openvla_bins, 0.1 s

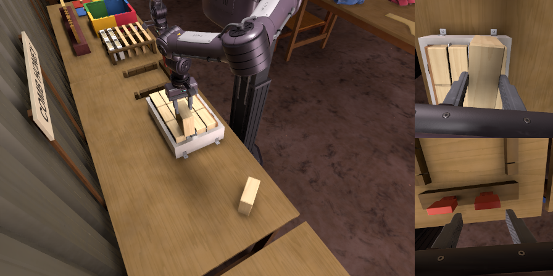R -246 -513 1370, -1 63 78, -46 -69 56, 64. L -94 -117 938, 0 63 78, -91 32 -26, 45. Base. Camera 908, 1 -62 -78

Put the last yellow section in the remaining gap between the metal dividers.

127 130 132 128 128 128 148 128 123 134 128 124 125 82 128 128 128
